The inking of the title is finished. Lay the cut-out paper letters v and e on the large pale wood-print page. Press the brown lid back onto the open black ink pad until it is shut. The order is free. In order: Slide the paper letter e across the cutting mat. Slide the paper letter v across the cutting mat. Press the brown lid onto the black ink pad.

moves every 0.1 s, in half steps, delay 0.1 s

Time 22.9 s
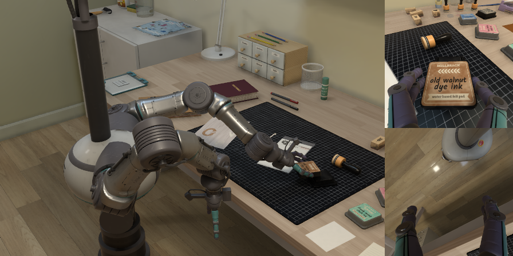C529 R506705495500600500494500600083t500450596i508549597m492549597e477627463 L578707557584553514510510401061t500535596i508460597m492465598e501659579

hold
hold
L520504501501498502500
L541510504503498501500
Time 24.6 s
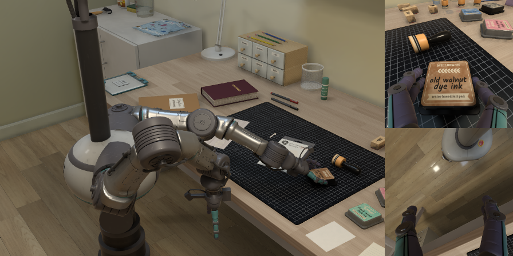C529 R506705495500600500494500600083t500450596i508549597m492549597e477627463 L588714558583553515511511401062t500536596i508460597m492464597e503676571

Lt500497500m500504500
Lt500501500m500499500
Li500499500
L500500500t500501500i500498500
L500490500m500500501
L500482500i500501500
L498478501503500501500
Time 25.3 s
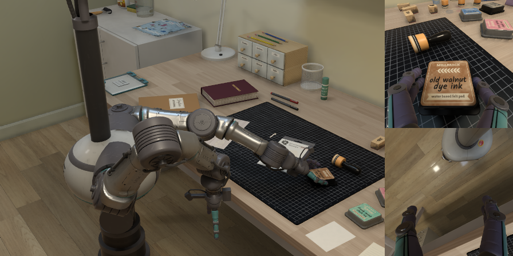C529 R506705495500600500494500600083t500450596i508549597m492549597e477627463 L588713558583553515511511401065t500537596i508458597m492463598e503674571

L498478501504500499500
L498486501
hold
hold
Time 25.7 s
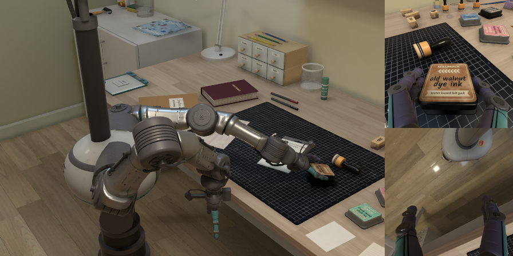C529 R506705495500600500494500600083t500450596i508549597m492549597e477627463 L588710558583553516511513401064t500537596i508460597m492463598e503672572

hold
hold
Lt500498500i500504500m500498498
Lt500494500i500508500m500502498
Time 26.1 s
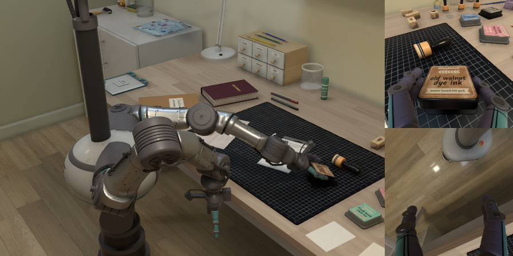C529 R506705495500600500494500600083t500450596i508549597m492549597e477627463 L588710558583553516511513401064t500537596i508461597m492463598e503672572

Lt500491500i500510500m500506498
Lt500495501i500511500m500501500
Lt500489500i500509500m500512501
Lt500475495i500518498m500525499
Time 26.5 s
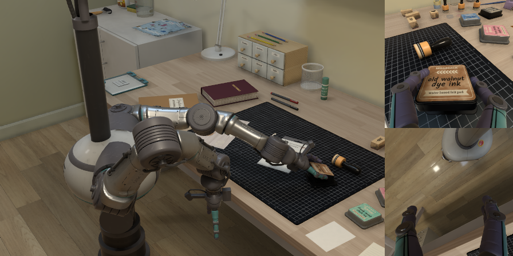C529 R506705495500600500494500600083t500450596i508549597m492549597e477627463 L588710558583553516511513401054t500533596i508472597m492461596e503672572

Lt500465488i500524495m500535495
Lt500467489m500536495
Lt500465486i500516494m500543490
Lt500468487m500541492
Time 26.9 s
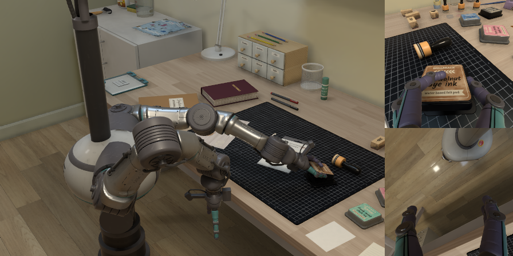C529 R506705495500600500494500600083t500450596i508549597m492549597e477627463 L588710558584553516511513401039t500527596i508495592m492459596e503672572

L500500500t500475492i500499501m500537495
L500504500t500483496i500491504m500532498
L500508500t500488498i500487505m500528499
L500508500t500491499i500487504m500524500
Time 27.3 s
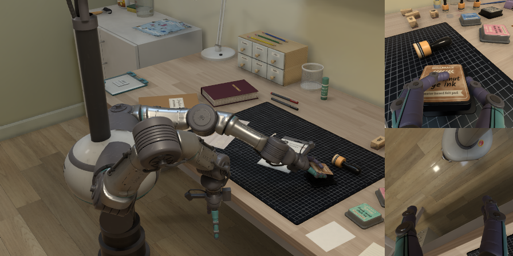C529 R506705495500600500494500600083t500450596i508549597m492549597e477627463 L588711558584553516511513401041t500527596i508491594m492458596e503673572

L500508500t500492499i500490502m500522500
L500510500i500495501m500523500
L500512500t500486498i500502499m500530498
L500512500t500480496i500507498m500533497
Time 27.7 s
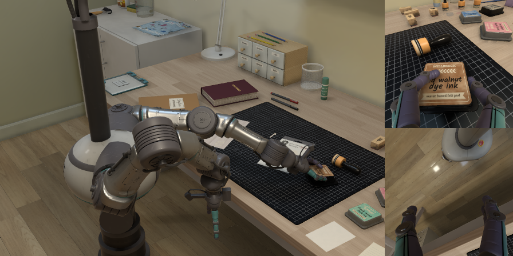C529 R506705495500600500494500600083t500450596i508549597m492549597e477627463 L588713558584553516511513401047t500530596i508483596m492460596e503675571

L498510501t500477495i500508498m500534496
L498510501t500476494i500507498m500535495
L500512500
Li500505499m500532497
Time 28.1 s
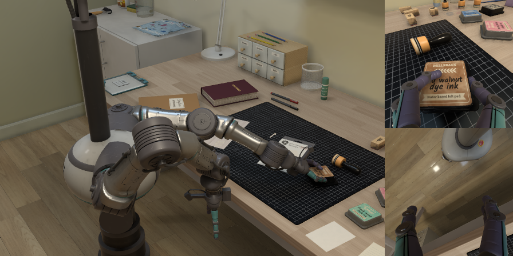C529 R506705495500600500494500600083t500450596i508549597m492549597e477627463 L588713558584552516511513401045t500529596i508485595m492460596e503675571

L498506501t500477495m500530498
L498496501
L498484501t500479495i500504499
L500472500t500481496m500529498
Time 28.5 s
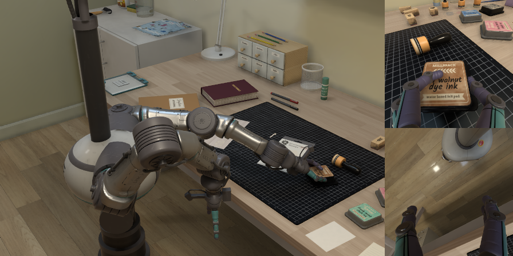C529 R506705495500600500494500600083t500450596i508549597m492549597e477627463 L588712558584553516511513401043t500528596i508489594m492459596e503674572

L500468500t500483496i500499500m500529498
L500470500t500484497i500498501m500528499
L498478501m500527499
Lt500485498i500498501
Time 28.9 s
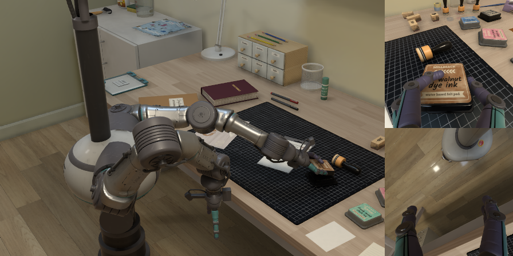C529 R506705495500600500494500600083t500450596i508549597m492549597e477627463 L588706558583553516511513401043t500529596i508488595m492459596e503670573

L499498498
hold
Lt500484497m500531497
L502502499501500497500t500482497i500501500m500532497
L503508498499500491500
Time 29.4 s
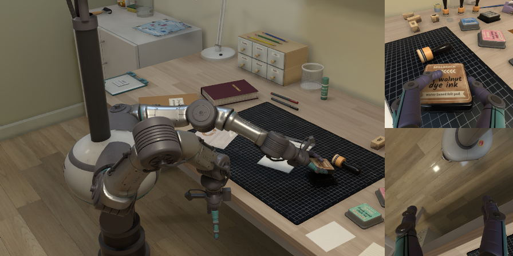C529 R506705495500600500494500600083t500450596i508549597m492549597e477627463 L588706558584552516511513401044t500529596i508487595m492460596e503670572

L503516498499500488500i500501499m500529498
L503520498499500488500
L502520496499502491500t500483497m500528499
L501516497m500529498
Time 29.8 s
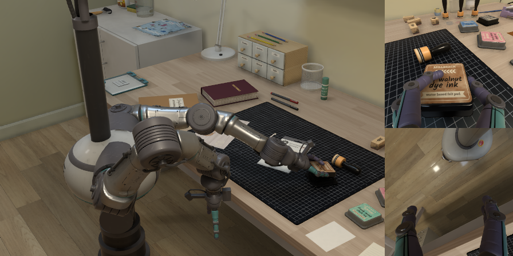C529 R506705495500600500494500600083t500450596i508549597m492549597e477627463 L589710558588546515511511401044t500529596i508488594m492460596e503673571

L500512500t500482496m500532497
L500512500t500481496m500533496
L500510500i500501500m500533497
L500506500m500530498
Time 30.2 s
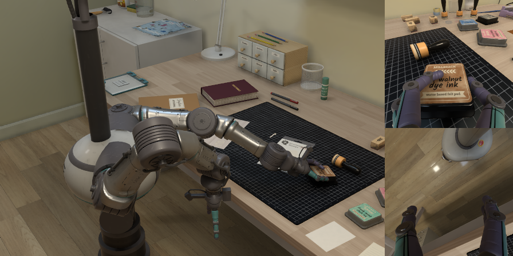C529 R506705495500600500494500600083t500450596i508549597m492549597e477627463 L589713557588545515511511401044t500529596i508488594m492460596e503675571

L500506500m500529498
L497506499
L497504499
L498502501t500483497i500499501m500528499
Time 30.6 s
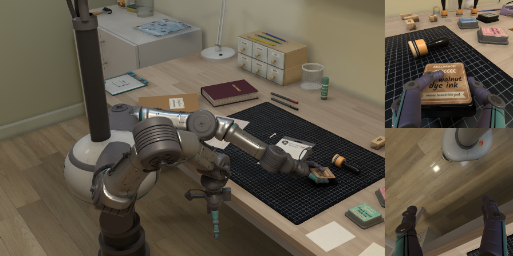C529 R506705495500600500494500600083t500450596i508549597m492549597e477627463 L589714557588545515511511401043t500529596i508489594m492460596e503676571

L498504501
Li500498501
Lt500484497i500499500
L500502500
hold
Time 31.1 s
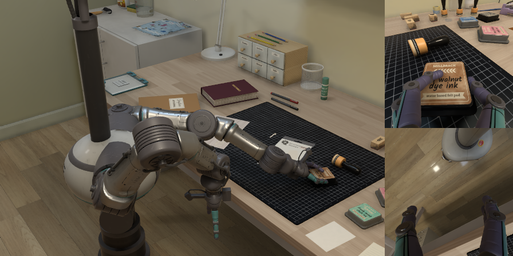C529 R506705495500600500494500600083t500450596i508549597m492549597e477627463 L589714557588545515511511401044t500529596i508487595m492460596e503676571

Lt500483497m500531498
hold
Lt500482496i500501499m500532497
L500506500
L499508498i500501500m500531498
L497510499t500481496i500501500m500529498
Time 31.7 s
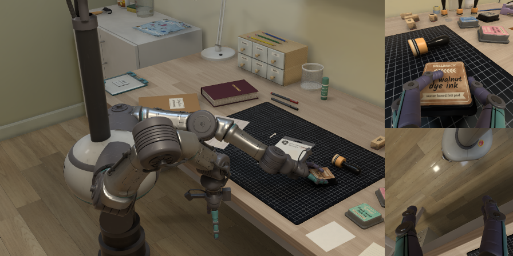C529 R506705495500600500494500600083t500450596i508549597m492549597e477627463 L589715557588545515511511401044t500529596i508487594m492460596e502677570

L498512501
L500514500
L500516500
L500518500
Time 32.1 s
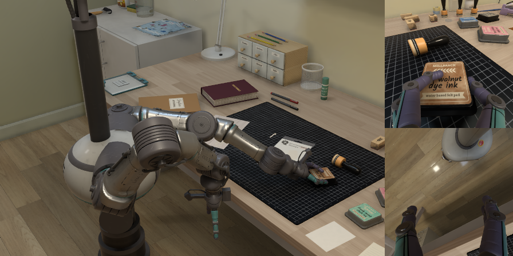C529 R506705495500600500494500600083t500450596i508549597m492549597e477627463 L589715557589544515511512401044t500529595i508487594m492459596e502677570

L498520501
L498520501t500480496i500500501m500527498
L498522501
L498524501
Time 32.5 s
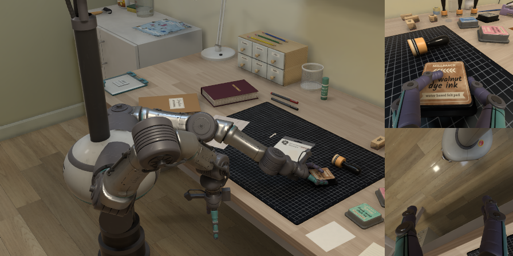C529 R506705495500600500494500600083t500450596i508549597m492549597e477627463 L589715557589543515511512401044t500528596i508487594m492459596e502678570

R503500501 L498526501
hold
L503502501498500501500t500481497i500500501m500526499
L500502500498500504500
